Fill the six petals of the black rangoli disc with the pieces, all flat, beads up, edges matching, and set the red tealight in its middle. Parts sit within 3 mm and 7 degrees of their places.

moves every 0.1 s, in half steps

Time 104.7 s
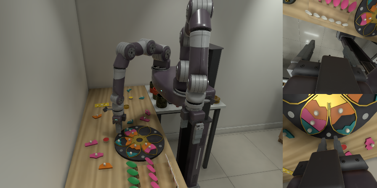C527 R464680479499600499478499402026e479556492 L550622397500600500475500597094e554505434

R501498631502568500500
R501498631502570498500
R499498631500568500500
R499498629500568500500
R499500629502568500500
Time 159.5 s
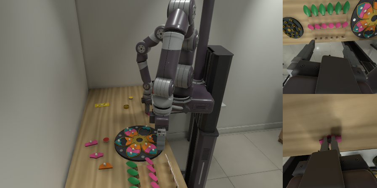C527 R511691550500600500479500598012e504564553 L519622388500600499510501599094e535506422

R500474500500498500500
R497462494500488500500
R494456485500474500500
R486460463500454500500
R475470441500436498500
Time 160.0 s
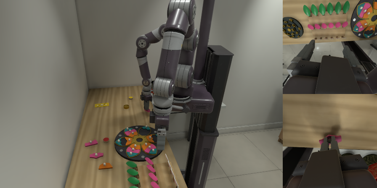C527 R509681545500600500455500589012e504555547 L519621388500600499510501599094e535506422

R467482421500420498500
R461490408498408500500
R461498404498404500500
R458500402498404500500
R458500402498404498500e482502414 Le500500502
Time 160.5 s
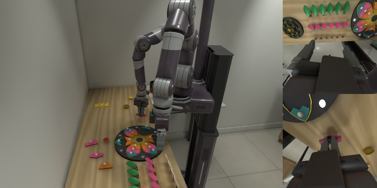C527 R498679519500600501403500526012e501552522 L519622388500600499510501599094e535506422

R456500402498404498500e483502421
R457502404498404500500e504508433 Le500502500
R456502402498402500500e520512443 Le500500498
R460500402498402500500
R462500400498404500500
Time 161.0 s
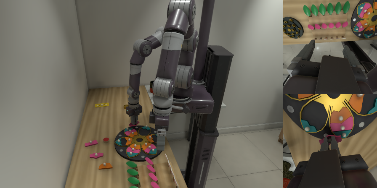C527 R487679493500600501419501441012e502555504 L519622388500600499510501599094e535506422

R458500398498404500500
R458502402498404500500
R461500408496410500500
R466500415496418500500
R472500431498432500500
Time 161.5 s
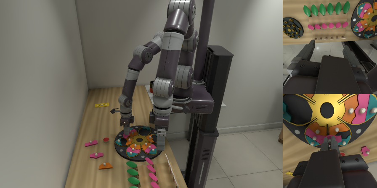C527 R476679469500600500487500401012e503561492 L519622388500600499510501599094e535506422

R478500446498446500500
R485500461498464500500
R491500477498482500500
R497502490500492500500
R500504498
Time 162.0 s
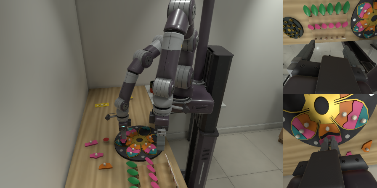C527 R473680461500600500510500401012e502566488 L519622388500600499510501599094e535506422

R502504502
R502502502
hold
R500500502
hold
hold
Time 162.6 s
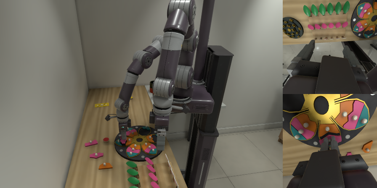C527 R473681461500600500511500401012e502567488 L519622388500600500510501599094e535506422

R502504504
R502510504
R502512502498502500500
R500510502
R500510502
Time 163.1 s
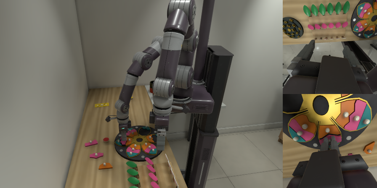C527 R473683461500600500510500400012e502569488 L519622388500600500510501599094e535506422

R500508502
R502506502
R502506502
R502506502
R500504502
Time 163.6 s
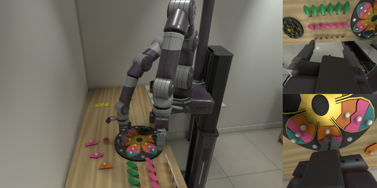C527 R473686461500600500510500400012e502571488 L519622388500600500510501599094e535506422

R500504502
R502504502
R502502500
hold
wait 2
R500500502
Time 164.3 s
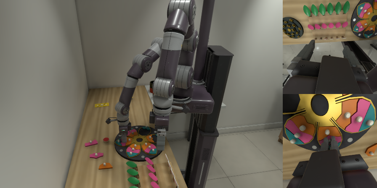C527 R473687461500600500510500400012e502572487 L519622388500600500510501599094e535506422

R500502502500500500510
R500502502500500500507
L500500502
R502486502 L493504507500504500500
R502470504500504500500 L483512512500508500460e482504486
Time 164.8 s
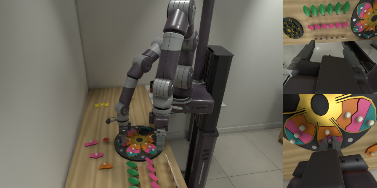C527 R473686461500600500510500400019e502571487 L518622388500600500511500599094e535506422

R505446509500518500500 L464528520500516500460
R511430523500534500507 L447542528500522500460
R520426550500550500500 L430556536500530502472
R529430577500564500500 L418562542498536502500
R540442600502572498500 L413566545498540502500
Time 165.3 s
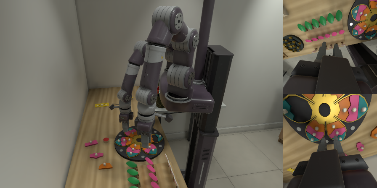C527 R477670471499600499474499403026e504552494 L502635396501600499533500594026e520513416

R543458612502574498500 L413566546500540502500
R546466617502576498500e518446566 L413568546500540502500
R548468619502576498500 L413568545500540502500
R550468617502576500500 L415566544500538504500
R550468617502576500500 L413568545500538504500
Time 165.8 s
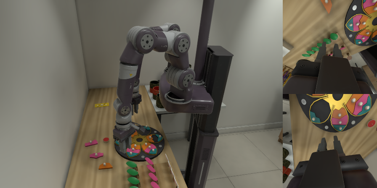C527 R487661498500600499423499436026e508537512 L481652406501600499562500578026e498530418

R550470619502576498500 L413568545500540502500
R548470619502576498500 L410568543500540502500
R548470617502576498500 L416562542500536504500
R550470617502576498500 L426556537500532504500
R554468618502576498500 L439546531500528502500
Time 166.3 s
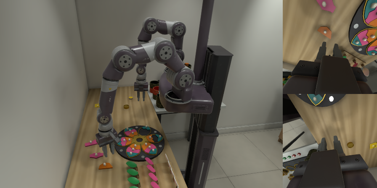C527 R500652532500600499400500508026e516526533 L456671418501600499586500551026e482550425

R556468616502576498500 L452536524500522502500
R558464614504576498500 L473528513
R561460610504574498500 L491520505500504502500
R566454603502576498500 L498510500
R566450599502576498500
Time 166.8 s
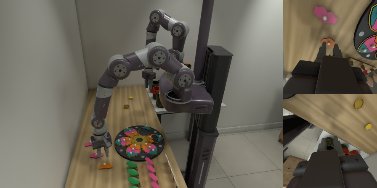C527 R515641561499600499428501570026e529516552 L449679421501600499591500541026e477558428

R572444594502576498500 L502498500500500502500
R575442590502574498500e539478505 Le487494495
R570442584504572498500
R565444577502566498500
R556454564502556496500 L502500500
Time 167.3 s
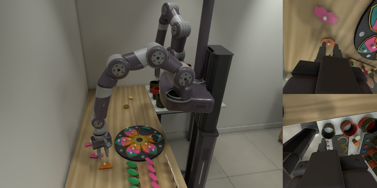C527 R532627583498600499486501599026e546507555 L449679421500600499591500541026e476557427

R547464553502544496500
R532476536502528498500
R521484522500514498500
R509492511500506498500
hold
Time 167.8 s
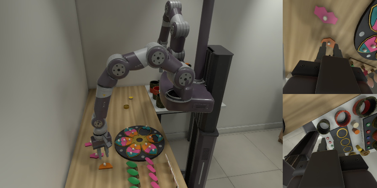C527 R539621592500600499510501600026e549505556 L449678421500600499591501541026e476557427

hold
R504498500
hold
L504504496
L505514489
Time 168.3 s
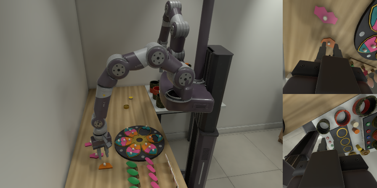C527 R540621592500600500510500600026e549505556 L449679421500600499591500541026e476558427

L506524485
L504534485
L505538489
L503534494
L502524498
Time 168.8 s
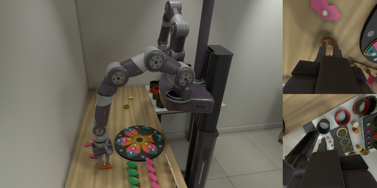C527 R540621592500600500510500600026e549505556 L450688418500600499591500541026e475566425

L502514500
L502506500500500500482
hold
hold
hold
L500492500500500502496
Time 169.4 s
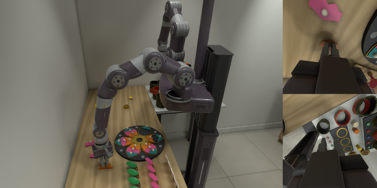C527 R540621592500600500510500600026e549505556 L450690418500600499591500541012e475568424

L500480500
L504466504500494500500
L511454509500480500500
L523456525500462500500
L542466545500442500500
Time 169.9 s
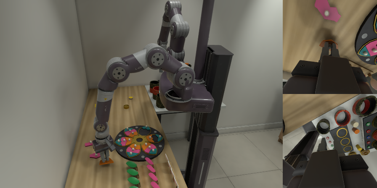C527 R540621592500600500510500600026e549505556 L452681421499600499584501554012e476559426

L558478566502424498500
L568488579502410500500
L570496580500410500500
L563500571502420500500
L558500562500428498500
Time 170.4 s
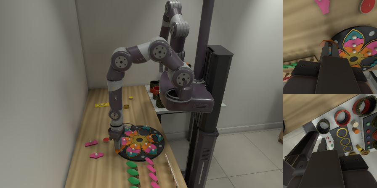C527 R540621592500600500510500600026e549505556 L468679440499600500523500597012e479553440

Re500500502 L560502565500424498500e523500562
Re500500504 L565502577500412500500e559504572
L572502584500402500500
L575502586500400500500
L570502584502404500500
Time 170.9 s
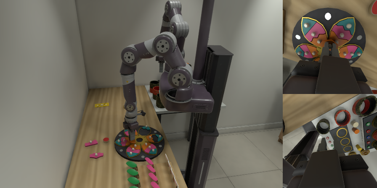C527 R540621592500600500510500600026e549505556 L486680461500600498445501583012e492553460

L566500579502410502500
L556500568502422502500
L545502557502436500500
L533502542504454500500
L521500526502472500500
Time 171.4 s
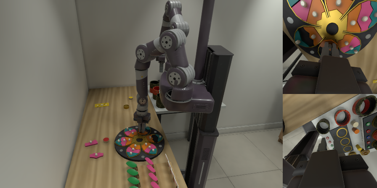C527 R540621592500600500510500600026e549505556 L500680477499600499406500535012e507554473

L512498513502486500500
hold
L500500500
hold
hold
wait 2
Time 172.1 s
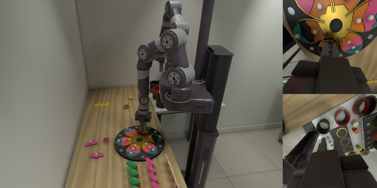C527 R540621592500600499510501600026e549505556 L502680480499600500404499526012e509554474

L498500498
hold
hold
L500500500
L500508504
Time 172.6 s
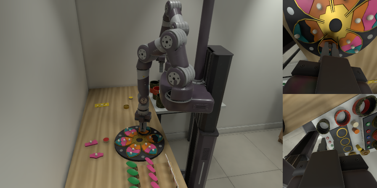C527 R540621592500600499510501600026e549505556 L502681480499600500404500526012e509554474

L501518508
L501520506
L500516502
L500512500
L502510498
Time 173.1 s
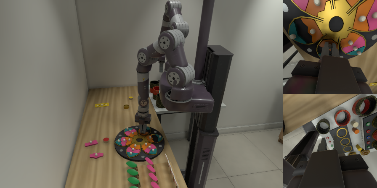C527 R540621592500600499510501600026e549505556 L502685481499600500404500526012e508559475

L499508494
L499506492
L500504496
L500506496
hold
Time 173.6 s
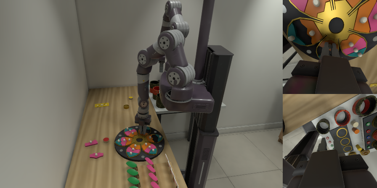C527 R540621592500600499510501600026e549505556 L502687481499600500404499526012e509561475

hold
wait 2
L500500496500500498510
L500500496500500498507
hold
hold
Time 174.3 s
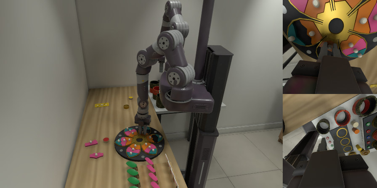C527 R540621592500600499510501600026e549505556 L501687480500600500404500526019e508561475

L502496500
L502486500
L498474498
L481468492500496500500
L469472490500492500500
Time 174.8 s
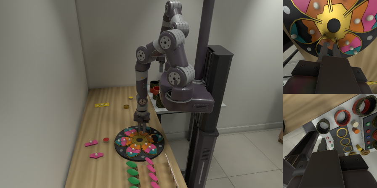C527 R540621592500600499510501600026e549505556 L499681480500600500403500524019e507556474

L477484493500494500500
hold
L500498498
hold
hold
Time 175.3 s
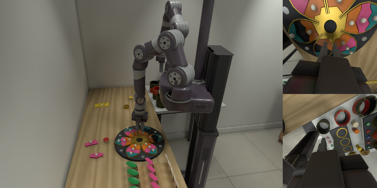C527 R540621592500600499510501600026e549505556 L497680479500600500403500523019e504554474

hold
L494500497500498500507e485498506
Re500500498 L456498487500490500500e466500484
Re502502498 L412494474502482500500e451502459
Re500502500 L387496463500478500500e448506448
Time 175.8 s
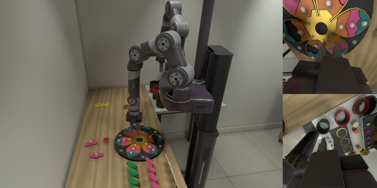C527 R540621592500600499510501600026e549505556 L489680477501600501401501517026e498554470

R500498496 L368496455498474502500
L370498457498474500500
L373498463498474500500
L373498463498474502500
L375498462498474502500
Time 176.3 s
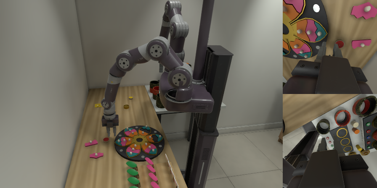C527 R540621592500600499510501600026e549505556 L450679465501600500401501490026e483560458

L379498464500476502500
L387498467500478502500
L406498471500480502500
L425498479500484502500
L450498488500490502500
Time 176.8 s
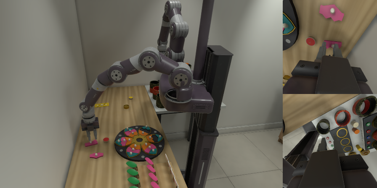C527 R539621592500600499510500600026e549505556 L425679457501600500404501472026e474572451

L471498491
L487500495
L498500500500500502500
hold
hold
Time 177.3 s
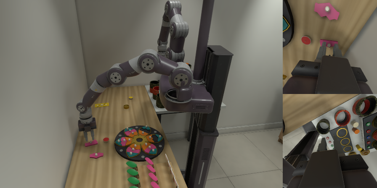C527 R540621592500600499510500600026e549505556 L422679457500600500404500471026e472574450

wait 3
L502498500
hold
hold
L499506508
L496516517
L494528521
L494536521
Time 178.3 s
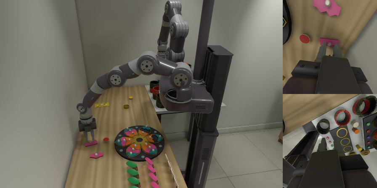C527 R540621592500600499510500600026e549505556 L421683460501600500404500471026e472579452

L497536512
L500530504500500502500
L502520500
L500510498500500502482
L500504498
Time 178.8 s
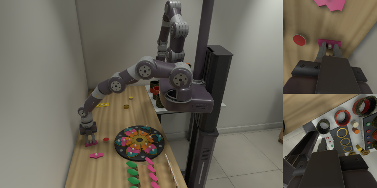C527 R540621592500600499510500600026e549505556 L421690462500600500404500471026e472587453

hold
hold
L502498500
L502488500500500500496
L504472500
L512456501500504500500
